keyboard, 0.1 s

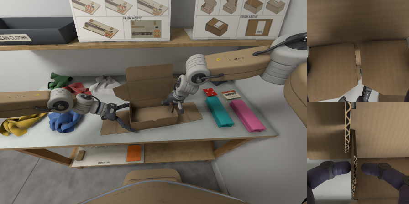R 97 466 384, -13 93 35, -98 -7 -17, 12, tips 0 -17 130, 0 12 130. L -115 478 307, 76 64 14, -15 -4 99, 126, tips 0 81 143, 0 -78 144. Base. Head -3 49. Camera 1308, 0 75 66, 100 0 0

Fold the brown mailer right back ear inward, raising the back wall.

R> z28 thumb 0 2 0 L> thumb 0 2 -1 index 0 -2 0
